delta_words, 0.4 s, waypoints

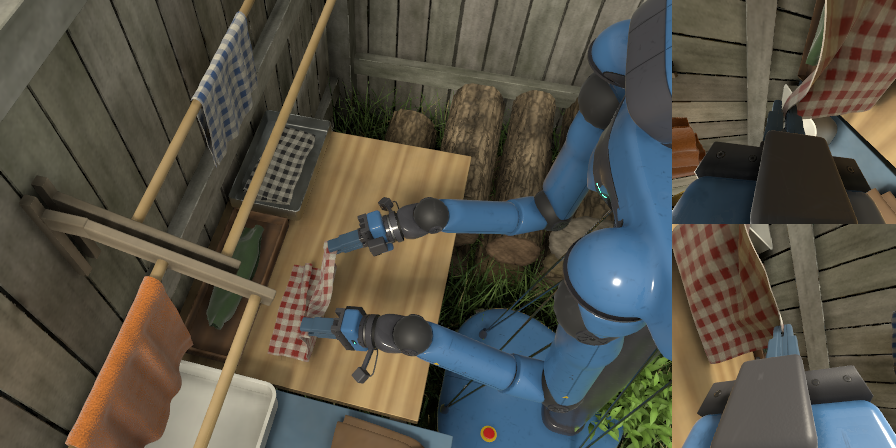R -61 1214 701, -95 28 -16, -29 -95 9, 2. L -114 1214 513, -93 30 22, 29 95 -8, 8. Base. Camera 1423, -4 85 53, 100 5 0

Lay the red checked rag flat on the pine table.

R right 83 down 128 near 24 tipnear 6 cw 3 tipright 27 close 2 L right 82 down 127 near 23 tipnear 7 tipright 27 close 3 B500500500
